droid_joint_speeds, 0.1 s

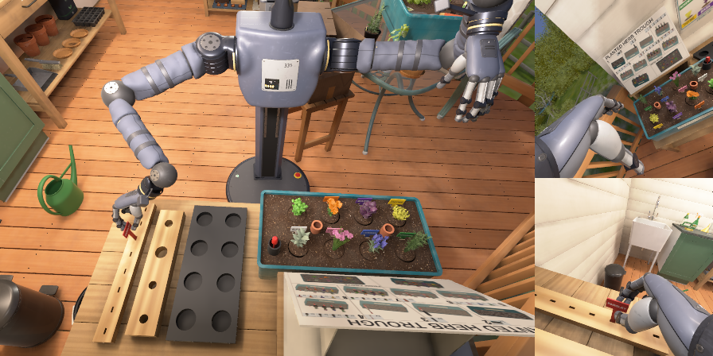R joints 70 64 -87 100 32 -94 146, 558 -484 897, 42 -16 -89, -14 -98 11, 14, tips 15 33 124, 24 61 126, 6 61 125, -10 40 66, -21 39 59. L joints 120 69 -66 101 91 -108 32, 439 373 1292, 0 0 -100, -100 0 0, 96, tips 15 12 123, 21 -106 124, 4 -106 125, -13 -107 122, -28 -104 102. Torso joints 679. Base. Camera 944 -97 1699, -57 5 -82, 4 100 4

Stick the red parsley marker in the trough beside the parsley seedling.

[0.00, 0.00, 0.00, 0.00, 0.00, 0.00, 0.00, 0.88, 0.000, 0.025, 0.000, 0.000, -0.030, -0.005, 0.000, -0.012, 0.000, 0.000, 0.000, 0.000, 0.000, 0.000, 0.000, 0.00, 0.00, 0.00, 0.00, 0.00, 0.00, 0.00, 0.00, 0.000, 0.000, 0.000, 0.000, 0.000, 0.000, 0.000, 0.000, 0.000, 0.000, 0.000, 0.000, 0.000, 0.000, 0.000, 0.000, 0.000, 0.000, 0.00]
